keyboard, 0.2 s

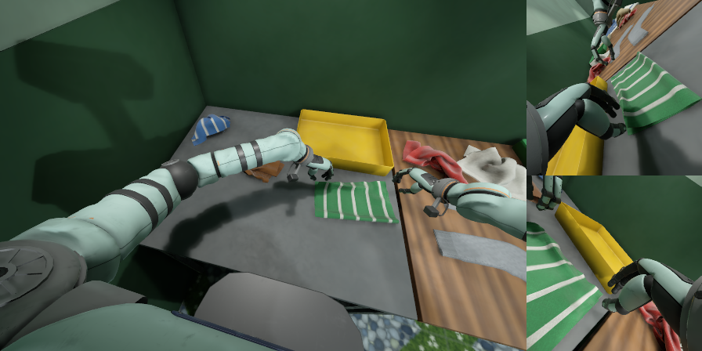R 419 528 331, -13 95 27, -16 -29 94, 19, tips 9 23 104, 17 56 105, 4 52 105. L 176 534 367, 15 99 1, -98 15 -8, 22, tips 9 -23 104, 18 -61 105, 3 -53 105. Base. Head 14 49. Camera 1381, -2 81 58, 100 3 0

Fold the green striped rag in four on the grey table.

R> d9 r19 s15 i2 q1 L> a12 r16 s6 e1 j1 x1
